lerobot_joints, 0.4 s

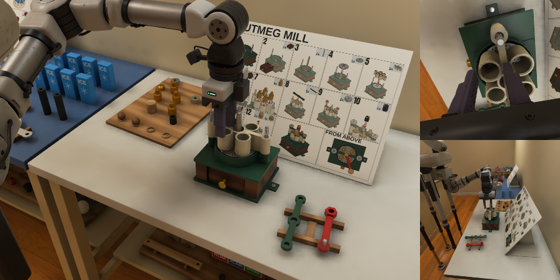R joints -11 109 83 106 70 92 4, 572 -333 145, 0 0 -100, 99 -17 0, 35. Torso joints 605. Base. Camera -114 -543 645, 75 27 -60, 33 -95 -1
{"j1.pos": -10.7, "j2.pos": 108.8, "j3.pos": 82.7, "j4.pos": 105.5, "j5.pos": 69.8, "j6.pos": 91.7, "j7.pos": 3.5, "grip.pos": 32, "t1.pos": 604.9, "forward.pos": 0.0, "left.pos": 0.0, "turn_left.pos": 0.0}

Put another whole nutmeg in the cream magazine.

{"j1.pos": -10.8, "j2.pos": 109.5, "j3.pos": 81.7, "j4.pos": 104.8, "j5.pos": 68.8, "j6.pos": 92.6, "j7.pos": 3.9, "grip.pos": 32, "t1.pos": 604.9, "forward.pos": 0.0, "left.pos": 0.0, "turn_left.pos": 0.0}
